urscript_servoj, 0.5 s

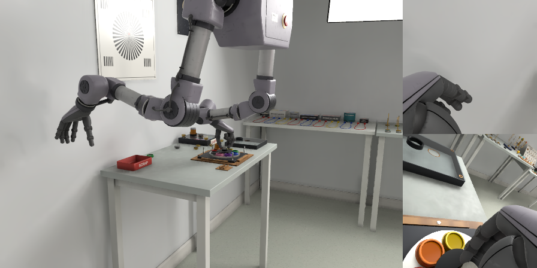R joints -3 1 83 -29 -100 124, 315 -381 63, 1 0 -100, -56 -83 -1, 19, tips 17 30 124, 22 60 124, 5 67 126, -12 41 57, -27 38 51. L joints 5 9 102 8 -70 2, 512 317 190, 0 0 -100, -100 0 0, 96, tips 15 12 123, 26 -105 124, 5 -106 125, -16 -106 122, -40 -102 103. Torso joints 653. Base. Camera -474 1054 434, 53 -83 -19, -84 -54 0
servoj([-0.0484, 0.0194, 1.4420, -0.5137, -1.7517, 2.1641]) # right
rq_move(204) # right
set_thumb([0.017, 0.030, 0.124]) # right
set_index([0.022, 0.060, 0.124]) # right
set_middle([0.005, 0.067, 0.126]) # right
set_ring([-0.012, 0.041, 0.057]) # right
set_little([-0.027, 0.038, 0.051]) # right
servoj([0.0920, 0.1530, 1.7852, 0.1383, -1.2288, 0.0344]) # left
rq_move(0) # left
set_thumb([0.015, 0.012, 0.123]) # left
set_index([0.026, -0.105, 0.124]) # left
set_middle([0.005, -0.106, 0.125]) # left
set_ring([-0.016, -0.106, 0.122]) # left
set_little([-0.040, -0.102, 0.103]) # left
set_torso([0.653])
set_base([0.000, 0.000, 0.0000])

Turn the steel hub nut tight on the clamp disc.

servoj([-0.0531, 0.0177, 1.4452, -0.5135, -1.7510, 2.1593]) # right
rq_move(152) # right
set_thumb([0.015, 0.020, 0.125]) # right
set_index([0.023, 0.074, 0.125]) # right
set_middle([0.005, 0.073, 0.125]) # right
set_ring([-0.012, 0.040, 0.064]) # right
set_little([-0.027, 0.038, 0.058]) # right
set_base([0.000, 0.000, -0.0001])
